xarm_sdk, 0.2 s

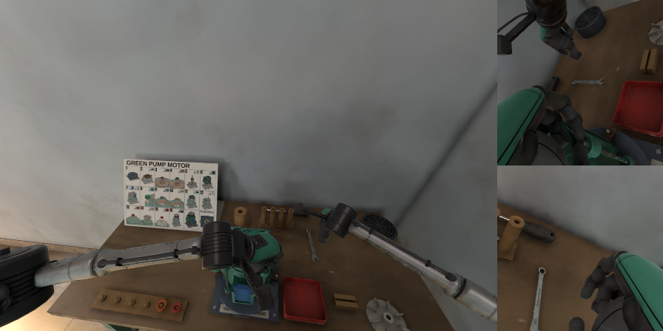R 509 -199 144, 0 0 -100, 94 -34 0, 12, tips 17 28 106, 17 66 108, 6 43 74, -10 40 66, -21 39 60. L 333 -4 216, 1 -1 -100, -71 71 -1, 0, tips 17 -36 106, 21 -57 109, 7 -44 76, -10 -41 68, -21 -40 61. Base. Camera 97 10 693, 82 9 -57, 11 -99 0
right.set_servo_cartesian([509.1, -198.6, 144.3, 179.8, 0.0, 69.9])
right.set_gripper_position(107)
right.move_thumb(17.1, 27.6, 106.5)
right.move_index(17.3, 66.2, 107.6)
right.move_middle(6.3, 43.2, 74.2)
right.move_ring(-10.1, 40.1, 65.9)
right.move_little(-21.0, 39.4, 59.6)
left.set_servo_cartesian([333.4, -3.6, 215.7, -179.2, 0.3, -134.9])
left.set_gripper_position(0)
left.move_thumb(16.6, -36.4, 105.7)
left.move_index(21.3, -56.6, 108.8)
left.move_middle(6.6, -44.0, 76.0)
left.move_ring(-9.8, -40.7, 68.2)
left.move_little(-21.2, -40.3, 61.1)
base.move(0.0, 0.0, 0.0)

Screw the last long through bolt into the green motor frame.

right.set_servo_cartesian([509.4, -198.8, 144.1, 179.8, 0.0, 69.9])
right.set_gripper_position(109)
right.move_thumb(16.5, 27.9, 106.4)
right.move_index(17.0, 66.3, 108.0)
right.move_middle(6.3, 43.3, 74.4)
right.move_little(-20.7, 39.5, 59.7)
left.set_servo_cartesian([333.4, -3.7, 213.7, -179.3, 0.3, -134.9])
left.move_thumb(16.0, -48.2, 100.7)
left.move_index(21.3, -45.2, 101.7)
left.move_middle(6.6, -44.1, 76.1)
left.move_ring(-9.8, -40.7, 67.4)
left.move_little(-21.0, -40.3, 61.2)
base.move(0.1, -0.1, 0.0)
